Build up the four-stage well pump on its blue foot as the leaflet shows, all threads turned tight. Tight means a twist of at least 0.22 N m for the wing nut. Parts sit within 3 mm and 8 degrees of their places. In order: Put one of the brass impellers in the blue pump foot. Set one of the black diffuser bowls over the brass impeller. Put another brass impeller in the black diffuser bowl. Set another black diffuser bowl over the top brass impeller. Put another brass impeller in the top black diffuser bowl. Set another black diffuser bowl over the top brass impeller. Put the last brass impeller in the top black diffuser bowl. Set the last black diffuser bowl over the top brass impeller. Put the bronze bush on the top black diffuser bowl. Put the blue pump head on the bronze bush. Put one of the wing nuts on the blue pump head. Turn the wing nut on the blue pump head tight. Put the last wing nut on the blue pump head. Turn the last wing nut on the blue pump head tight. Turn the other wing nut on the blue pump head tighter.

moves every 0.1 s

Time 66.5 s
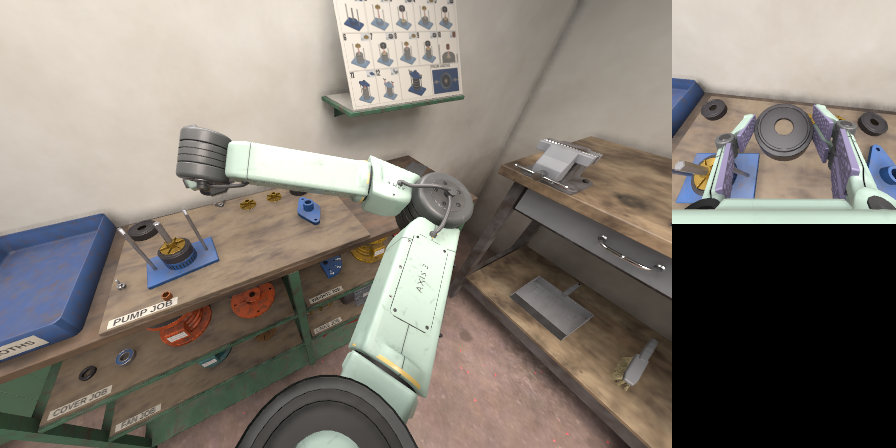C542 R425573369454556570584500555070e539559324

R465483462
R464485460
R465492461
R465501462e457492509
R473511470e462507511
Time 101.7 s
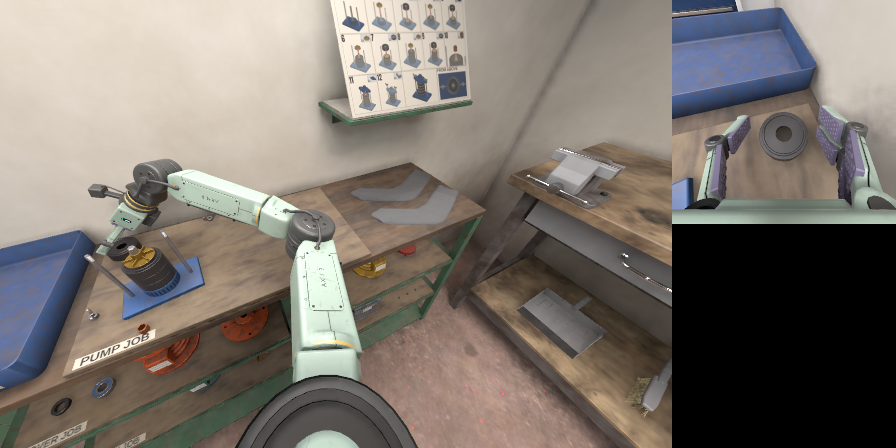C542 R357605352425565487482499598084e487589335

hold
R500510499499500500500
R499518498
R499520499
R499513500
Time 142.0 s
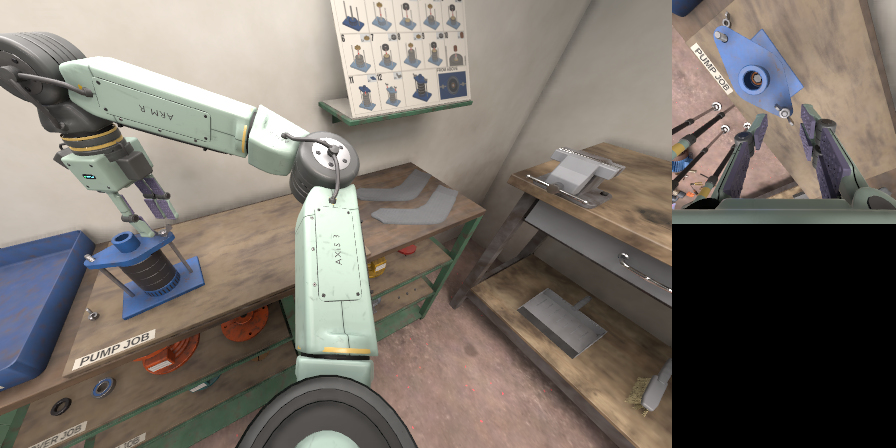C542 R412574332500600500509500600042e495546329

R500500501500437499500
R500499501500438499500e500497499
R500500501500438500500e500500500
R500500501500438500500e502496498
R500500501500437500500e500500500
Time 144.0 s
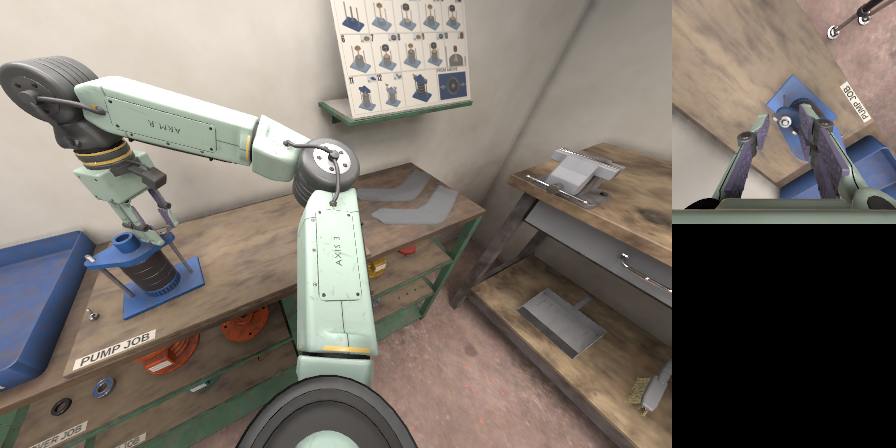C542 R411579332500600500471500404034e496549330

R500500500500523500462
R501500501500539500500
R503500503500553500500
R502499502500560500500
R502499501500562499500
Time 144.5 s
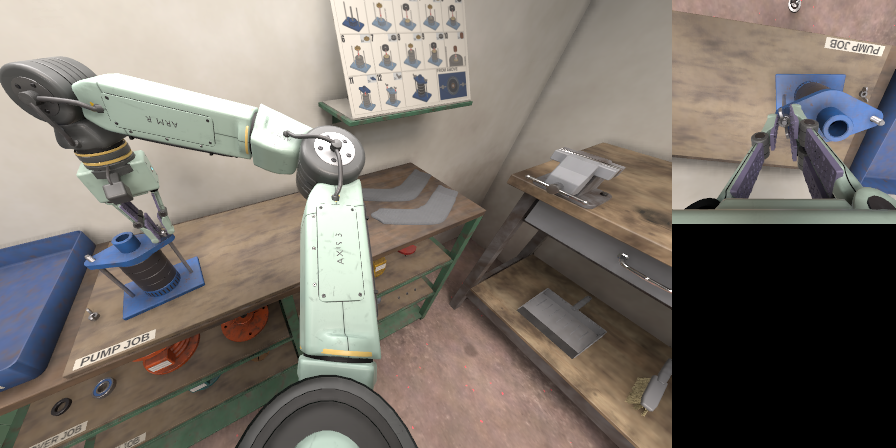C542 R411580332500600500411500455014e498544328

R502499501500563500500
R502499500501562500500e504491495
R502499500501562500500e501497498
R502499500500561500500e501499500
R502499500500563500500e500501501
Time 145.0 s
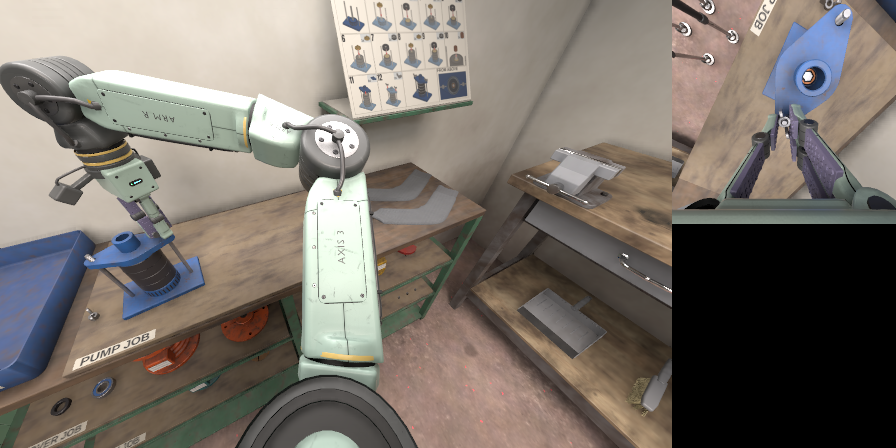C542 R411580332500600500419500559013e499540326

R502499500500563500500e501499500
R502499500500563500500e500501500
R502499500500562500500e501497498
R502499499500563500500e500500500
R501499499500562500500e500498499
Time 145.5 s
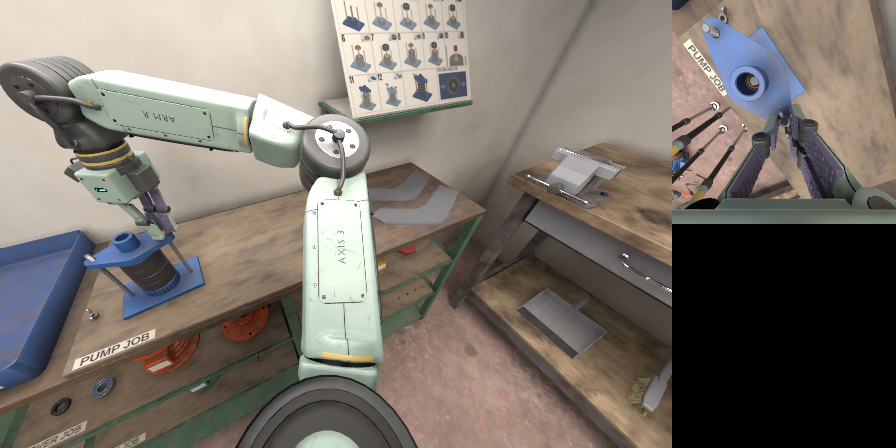C542 R411580332499600500517500599013e499539326

R501499499500562499500e499502501
R501499499500563499500e500498499
R501499500500562500500e499500500
R501499500500562500500e499500500
R501499500500561500500e499502501
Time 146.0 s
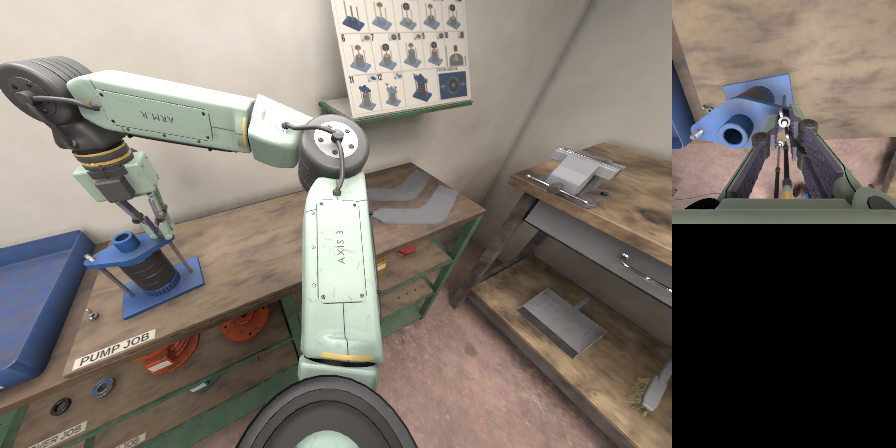C542 R411580332500600501596500529013e499540326

R501499500500561500500e499497499
R501499500500562500500e499500500
R501499500500562500500e499498499
R501499500500563500500e499500500
R501499500500560500500
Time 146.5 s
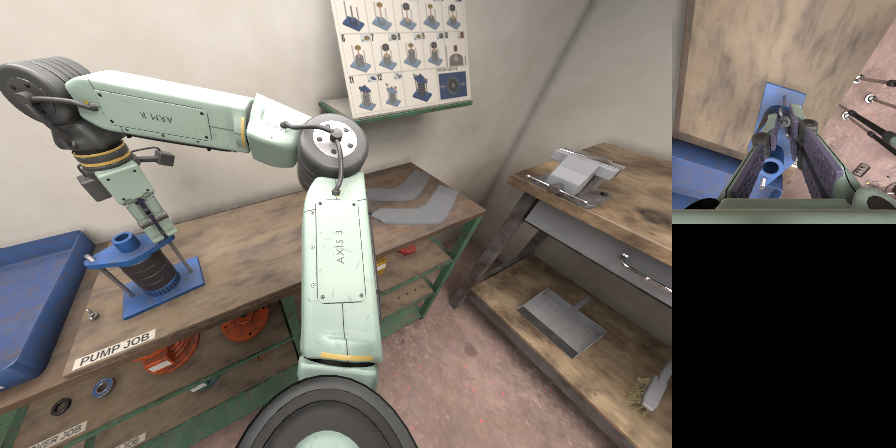C542 R411580332500600501569500428013e499539326

R501499500500549500500
R501499500500535500500
R501499500500520500500
hold
hold
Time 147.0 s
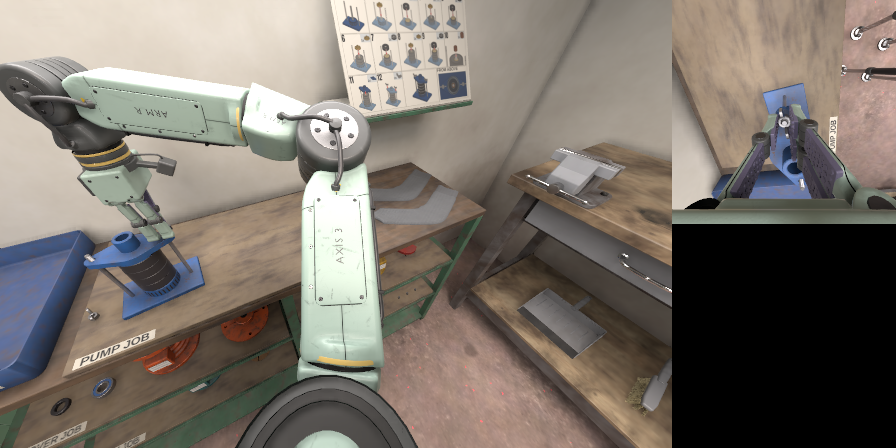C542 R411580332500600501533500405013e499535323

hold
R501495500500490500529
R501491500500478500500e498507504
R501487499500461500500e495511507
R499488499499447500500
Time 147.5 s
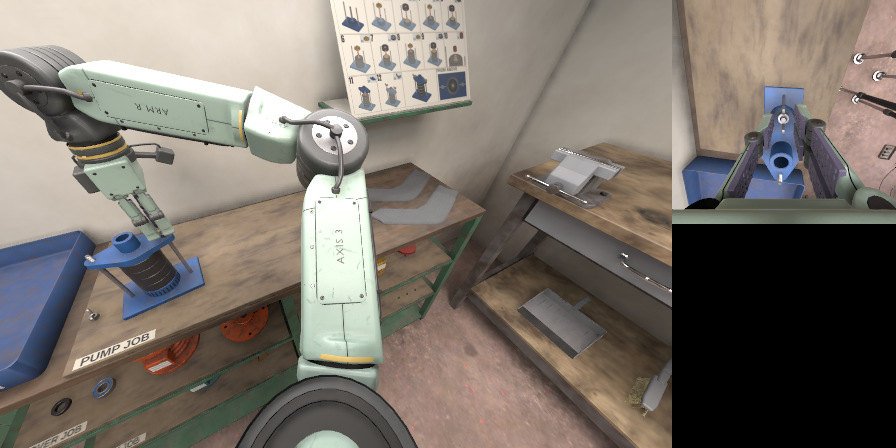C542 R411576332500600501566500425030e498538325

R499491499500439500500
R500495499500437500500
R501498500500439499500
R501500500500439499500e493518507
R501500499500439500500e497509504
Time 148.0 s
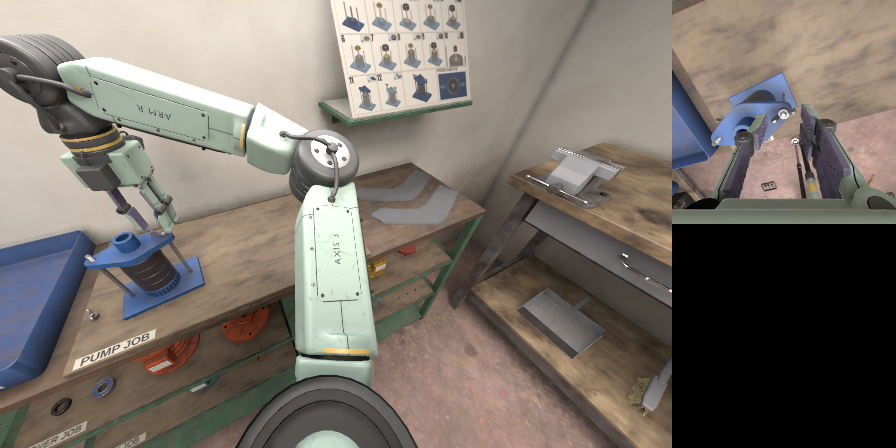C542 R411574332500600500599500515042e495545329

R501500500500437500500e500505502
R501499500500438500500e501497499
R500501500500439500500e500500500
R501500501500438500500e501500500
R501500500500439500500e500500500
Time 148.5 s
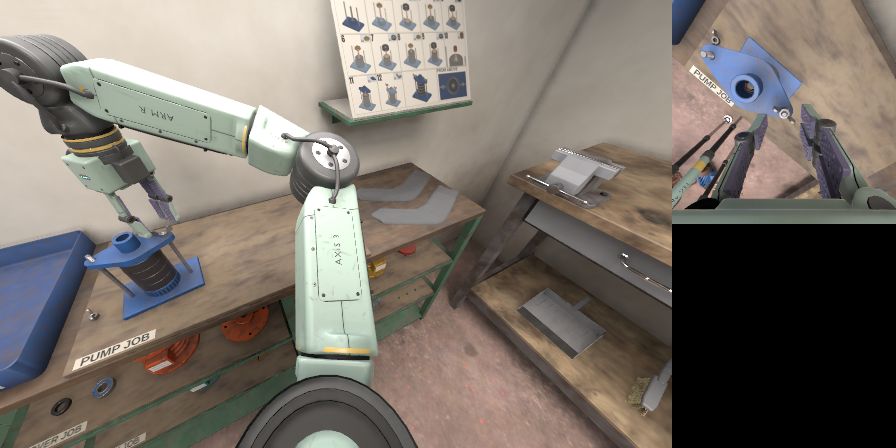C542 R412574332500600500519500598042e495546329

R501500501500437500500e501500500
R500500501500438500500e500500500
R500500501500438500500e499502501
R500500501500438500500e500498499
R500500501500438500500e499500500
